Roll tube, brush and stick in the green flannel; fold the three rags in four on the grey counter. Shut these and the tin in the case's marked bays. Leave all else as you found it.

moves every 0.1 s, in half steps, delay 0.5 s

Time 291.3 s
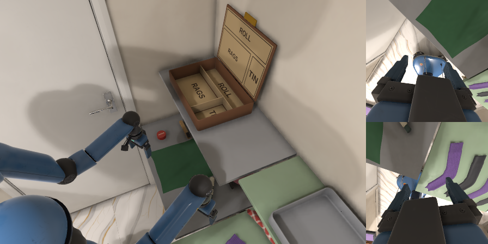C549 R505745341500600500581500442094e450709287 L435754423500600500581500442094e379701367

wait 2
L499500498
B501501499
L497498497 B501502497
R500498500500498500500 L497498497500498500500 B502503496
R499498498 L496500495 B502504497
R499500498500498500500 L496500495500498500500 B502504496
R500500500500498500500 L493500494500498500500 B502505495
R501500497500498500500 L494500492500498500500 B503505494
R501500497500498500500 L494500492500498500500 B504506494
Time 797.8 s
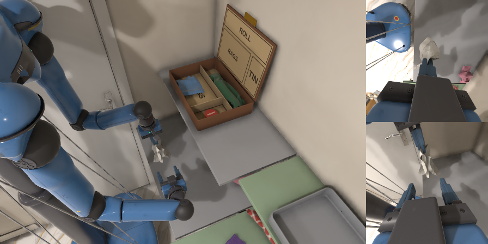C549 R470743388466535588593500536065e412705334 L455739424508600503594491532002e375705433

R514528475475508497495 L517440500506502479500
R512526479475510497500 L515442499506502479500
R511526483475510497500 L515442499505502481500
R508526486476508495500 L516442498505504481500
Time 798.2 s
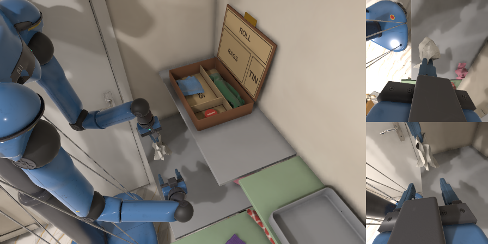C549 R471746385470542586595502532065e411705334 L457733425515599505594484531002e374705433

R508528486477508493496 L515442495505506481500
R507526488478510491500 L516442493505508481500
R508526490476510491500 L514444492504508480500
R508526490476508491500 L514444491504508480500
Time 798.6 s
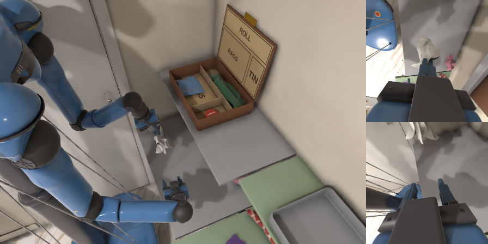C549 R474752380476557579597505525055e409705334 L460720424530595509590468529002e375705433

R506526490478508491496 L514444491505508481500
R505526491478510491500 L514444491505508481500
R505526491478510491500 L515444489504508480500
R505526491478510491500 L516440491504508480500
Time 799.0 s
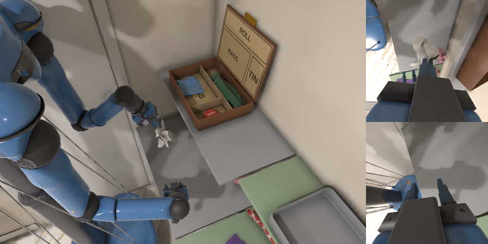C549 R476758377485571568598504518051e406705334 L464707424544589511586455523002e377704432

R507526492478508491500 L518436492505508481500
R506528496482508491500 L521432491505508482500
R505530498486508492497 L524426492503508482500
R506530496487508495500 L531418497501508481500
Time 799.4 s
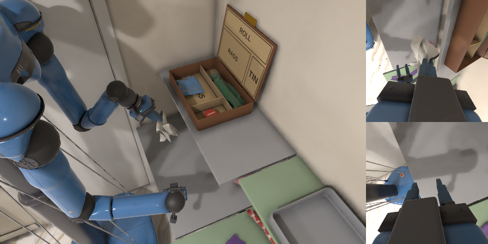C549 R478764375494583555599500510047e402705333 L467695421557581511579441516002e379704431

R506528496487508495500 L539416500501508481500
R505522498490508494500 L543426504502508484500
R503514499491506495500 L544440513501504486500
R501506498 L545454533502496488500
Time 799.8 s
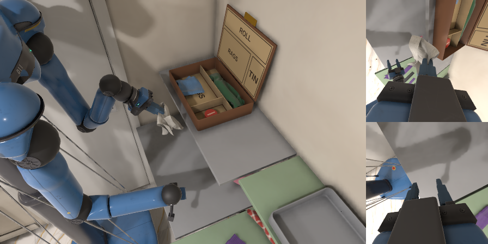C549 R479770373503591542600495504047e400704332 L471681419569572510571430510002e385703429

R500500500498502499500 L549466551501490492500
L547476566500488496500
L546484576500488496500
L540494580500486500500
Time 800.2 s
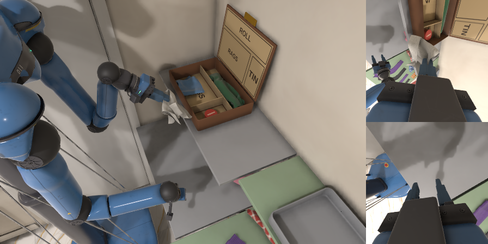C549 R481776373509594533600490499044e400704331 L479664419578562506562421505002e399699426

R500500500 L530502583500482506500
L526504581500482506500
L523508578497482507500
L524514565496484511500
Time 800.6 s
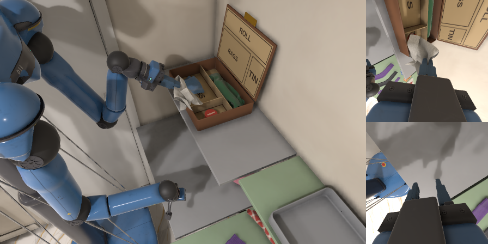C549 R481777372511595530599489497044e400704331 L489656429581557510556418508002e409695428

L524522550495488518500
L522532538495492519500
L519536529493494517500
L514532518495496513500
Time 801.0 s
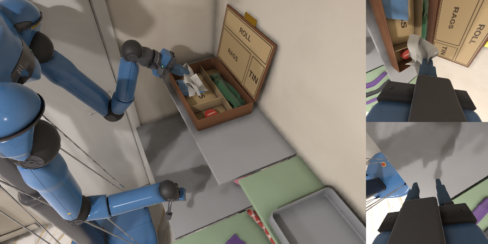C549 R481777373511595530599489497044e400704331 L497656448578559520557419515002e415692435

L509522510497498507500
L503510503499498504500
hold
hold
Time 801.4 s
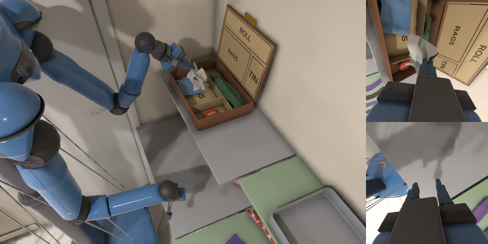C549 R481777373511595530599489497044e400704331 L503661460568569524565427523002e421688440

hold
L500500500
hold
hold
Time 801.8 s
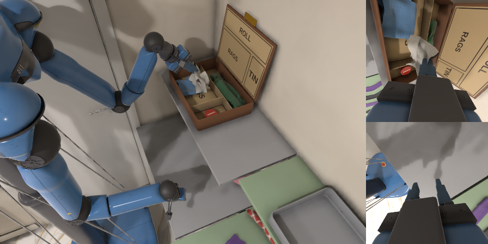C549 R481777373511595530599489497044e400704331 L505666463563574524569433527002e422687442

hold
L507506503499500504500
L517516507497500507500
L522526509496500511500
L524534509495500513500
L522538509494500515500
L517540507494500515500
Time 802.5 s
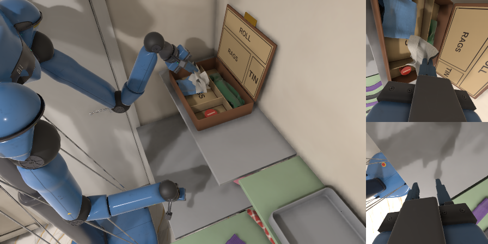C549 R481777373511595530599489497044e400704331 L505666462563574524569433527002e422687442

L511542504494500515500
L506544502495500513500
L496542499495500513500
L487540495496500511500
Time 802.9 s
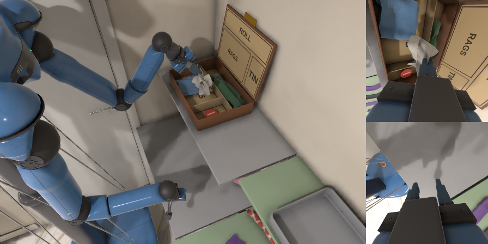C549 R481777372511595530599489497044e400704331 L509671464557580522574439529002e425685443

L476538491496500511500
L466536487496500511500
L463534486496500509500
L465532486496500509500
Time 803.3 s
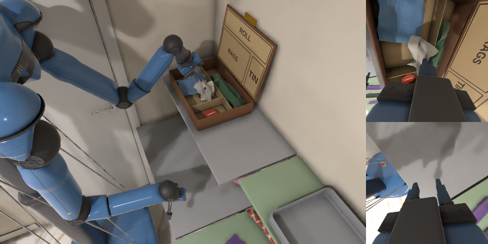C549 R481777373511595530599489497044e400704331 L513681465547586518581449531002e426684444

L468528488497500507500
L474522490498500506500
L479518492498500506500
L485512494
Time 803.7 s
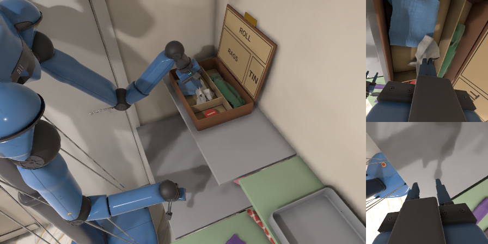C549 R481777373511595530599489497044e400704331 L508690463539591515585458533002e423686444

L493506497499500502500
hold
hold
L500498500
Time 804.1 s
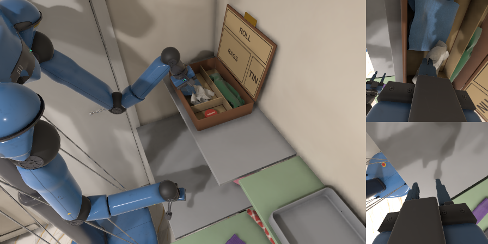C549 R481777372511595530599489497044e400704331 L501696461535593513587463533002e418690443

hold
L500500500500500500510
L500500500500500500507
L501502498499500502515
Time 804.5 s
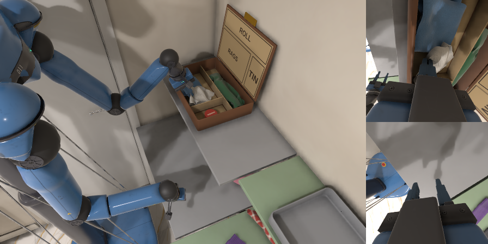C549 R481777372511595530599489497044e400704331 L499698460533594513587465534002e417691442

hold
hold
hold
hold
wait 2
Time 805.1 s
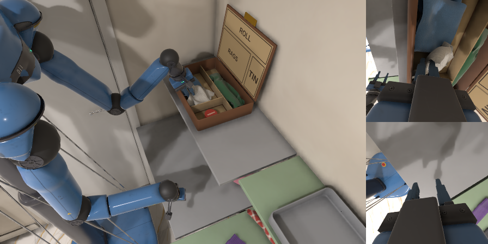C549 R481777372511595530599489497044e400704331 L499698460532594513588465534012e417691442

hold
L498486499501498496500
L494470500504498491504
L491454496505500487500
L488444493507500483506
L487440484507500481500
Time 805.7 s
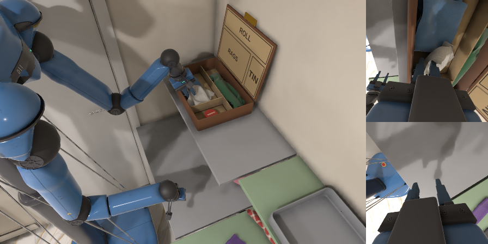C549 R481777372511595530599489497044e400704331 L499698460532594512588466534017e417691442

L487442478508500479506
L485454473508500479500
L479468472508500479500
L470480471507500481500
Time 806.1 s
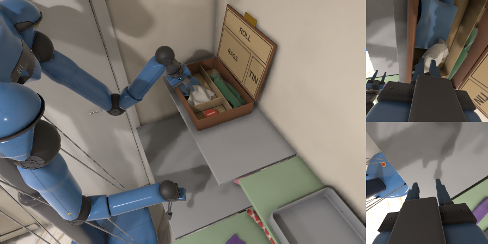C549 R481777373511595530599489497044e400704331 L498690459539591515584458533017e416691442

L462486470506500485504
L460490471507500488500
L461494474506500490500
L467498479504500491500
